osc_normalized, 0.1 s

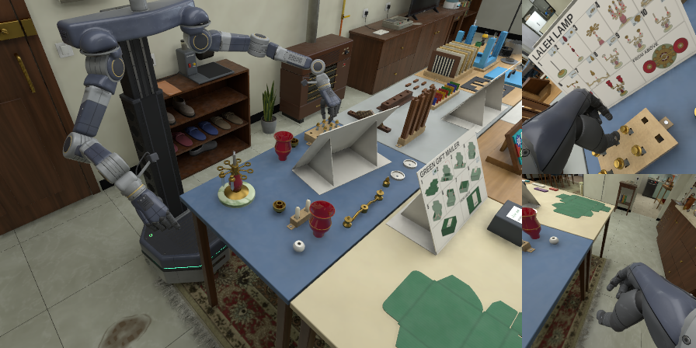R 548 -360 153, 7 40 -91, 98 -20 -1, 24, tips 15 19 124, 15 74 125, 7 44 74, -10 40 66, -21 39 59. L 530 542 123, 0 0 -100, -97 24 0, 13, tips 15 -27 124, 15 -66 126, 6 -44 74, -10 -40 66, -22 -39 60. Base. Camera 1230 -720 917, -52 58 -63, 75 66 0

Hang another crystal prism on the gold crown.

[0.000, 0.000, 0.000, 0.000, 0.000, 0.000, 0.50, 0.000, 0.000, 0.000, 0.000, 0.000, 0.000, 0.000, 0.000, 0.000, 0.000, 0.000, 0.000, 0.000, 0.000, 0.000, -0.006, -0.001, -0.061, 0.000, 0.000, 0.000, 0.75, 0.000, 0.000, 0.000, 0.000, 0.000, 0.000, 0.000, 0.000, 0.000, 0.000, 0.000, 0.000, 0.000, 0.000, 0.000, 0.000, 0.000, 0.000]
